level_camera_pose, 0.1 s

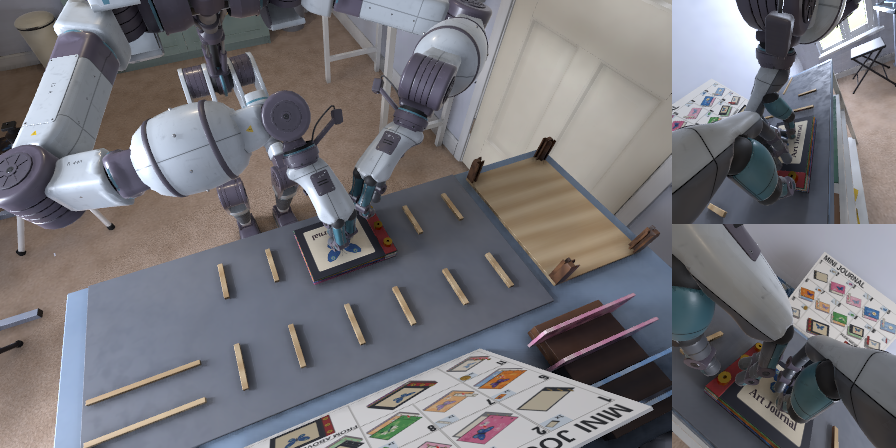R -18 601 430, 1 100 0, 50 0 -87, 0, tips 21 49 152, 33 69 154, 8 68 153. L 57 579 497, -6 99 -8, 58 10 81, 21, tips 22 -37 154, 33 -78 154, 9 -79 154. Base. Camera 1449, -2 80 60, 100 3 0
R495650358501600500550500413000t500500500i500500500m500500500 L514645374494599492558510581021t500500500i500500500m500500500 B500500500

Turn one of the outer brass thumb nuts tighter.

R495654357499600500550501413000t501502499i500499500 L514648374494599492558510581021t500501500
